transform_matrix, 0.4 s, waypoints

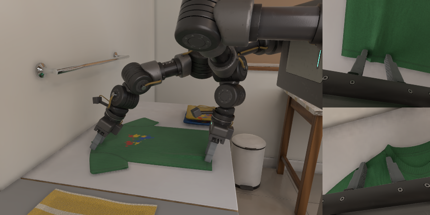R 772 -43 18, 53 -6 -84, -11 -99 0, 44. L 380 4 17, 24 -3 -97, -12 -99 0, 39. Camera 471 714 384, 9 -95 -29, -100 -9 1
right matrix: 0.839 -0.114 0.532 0.772 -0.097 -0.993 -0.061 -0.043 0.536 -0.001 -0.844 0.018; gripper: 0.044
left matrix: 0.963 -0.118 0.240 0.380 -0.114 -0.993 -0.030 0.004 0.242 0.002 -0.970 0.017; gripper: 0.039

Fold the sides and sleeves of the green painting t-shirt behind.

right matrix: 0.839 -0.114 0.532 0.772 -0.097 -0.993 -0.061 -0.043 0.536 0.000 -0.844 0.016; gripper: 0.034
left matrix: 0.964 -0.118 0.239 0.380 -0.114 -0.993 -0.031 0.004 0.241 0.002 -0.971 0.015; gripper: 0.034
